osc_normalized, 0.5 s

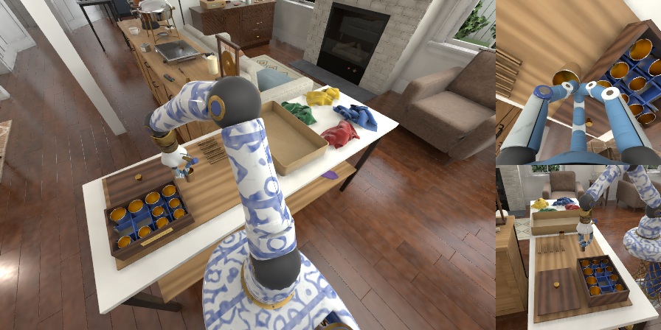R 528 70 150, 0 -4 -100, -6 100 -4, 0, tips 0 -8 146, 2 5 144, -4 4 145. Base. Camera 4 109 756, 53 -35 -77, -55 -83 0

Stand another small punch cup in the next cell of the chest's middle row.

[-0.156, 0.711, 0.014, -0.054, -0.015, -0.064, 0.82, 0.000, 0.000, 0.000, 0.000, 0.000, 0.000, 0.000, 0.000, 0.000, 0.000, 0.000, 0.000]
